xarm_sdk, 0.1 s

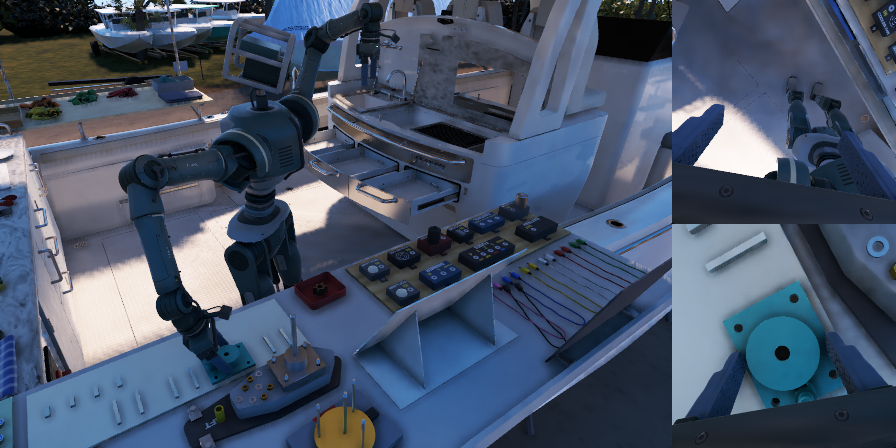R 187 -616 37, 33 24 -91, 59 -81 0, 78. L 312 276 536, 0 0 -100, 0 -100 0, 110. Base. Camera 689 -1257 865, -27 82 -51, 95 31 0
right.set_servo_cartesian([186.7, -615.8, 36.7, 179.8, -24.1, 36.3])
right.set_gripper_position(599)
left.set_servo_cartesian([311.8, 275.9, 535.6, 180.0, 0.0, 0.0])
left.set_gripper_position(850)
base.move(0.0, 0.0, 0.0)

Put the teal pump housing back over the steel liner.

right.set_servo_cartesian([186.6, -615.7, 33.3, 179.7, -24.0, 36.2])
base.move(-0.2, -0.1, 0.0)
